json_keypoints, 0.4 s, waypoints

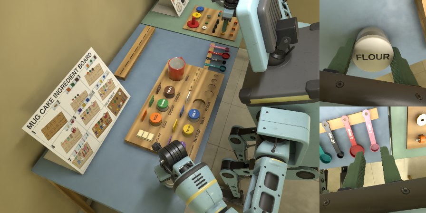R 368 -371 144, 1 0 -100, 6 -100 0, 26. L 363 440 35, 0 0 -100, -67 -74 0, 55. Base. Camera 277 747 941, 22 -54 -81, -93 -37 -1
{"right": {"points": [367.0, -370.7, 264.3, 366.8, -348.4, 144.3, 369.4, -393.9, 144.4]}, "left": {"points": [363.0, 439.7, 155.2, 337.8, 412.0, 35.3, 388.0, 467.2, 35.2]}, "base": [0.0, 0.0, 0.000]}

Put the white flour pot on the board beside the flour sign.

{"right": {"points": [366.9, -370.7, 264.3, 366.7, -348.4, 144.2, 369.4, -393.9, 144.4]}, "left": {"points": [364.3, 415.2, 220.2, 344.1, 390.7, 100.1, 383.9, 441.6, 100.4]}, "base": [0.2, 0.2, 0.000]}
